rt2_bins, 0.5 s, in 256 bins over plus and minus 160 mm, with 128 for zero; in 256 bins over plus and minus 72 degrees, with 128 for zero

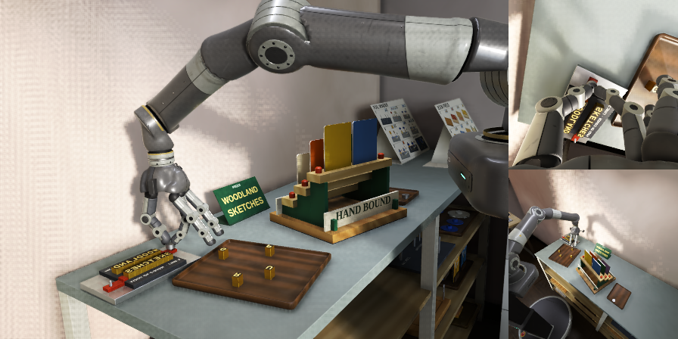R 760 -120 937, -2 0 -100, -100 -2 2, 2, tips 0 -14 175, 30 112 167, 0 11 177, -30 112 167. Base. Camera 293 763 1297, 27 -94 -21, -96 -26 -5

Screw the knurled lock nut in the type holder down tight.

0 129 128 129 128 128 127 232 128 127 128 128 132 125 128 130 128 128 132 125 128 128 128
